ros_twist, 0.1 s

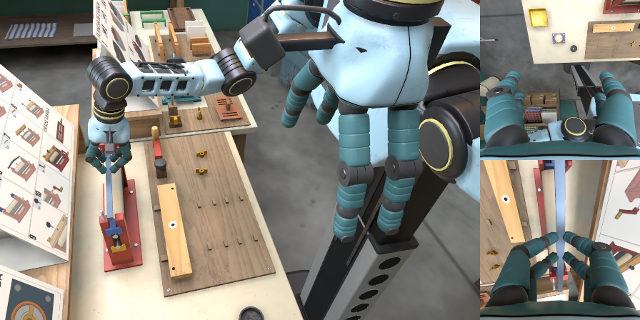R 535 -161 1021, 17 1 -99, 98 5 17, 4, tips 18 -9 129, 19 11 131, -19 11 131, -19 -10 130. L 272 282 1418, 0 0 -100, 0 -100 0, 112, tips 19 66 131, 19 -66 131, -19 -66 131, -19 66 131. Base. Camera 418 487 1636, -21 -69 -69, -97 22 7

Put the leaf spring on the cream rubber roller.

right_twist: {linear: {x: 0.007, y: 0.004, z: -0.010}, angular: {x: -0.04, y: 0.08, z: 0.00}}
right_gripper: {position: 0.000}
right_thumb: {thumb_x: 0.000, thumb_y: 0.000, thumb_z: 0.000}
right_index: {index_x: 0.000, index_y: 0.000, index_z: 0.000}
right_middle: {middle_x: 0.000, middle_y: 0.000, middle_z: 0.000}
right_ring: {ring_x: 0.000, ring_y: 0.000, ring_z: 0.000}
left_twist: {linear: {x: 0.000, y: 0.000, z: 0.000}, angular: {x: 0.00, y: 0.00, z: 0.00}}
left_gripper: {position: 0.112}
left_thumb: {thumb_x: 0.000, thumb_y: 0.000, thumb_z: 0.000}
left_index: {index_x: 0.000, index_y: 0.000, index_z: 0.000}
left_middle: {middle_x: 0.000, middle_y: 0.000, middle_z: 0.000}
left_ring: {ring_x: 0.000, ring_y: 0.000, ring_z: 0.000}
cmd_vel: {linear: {x: 0.000, y: 0.000}, angular: {z: 0.00}}
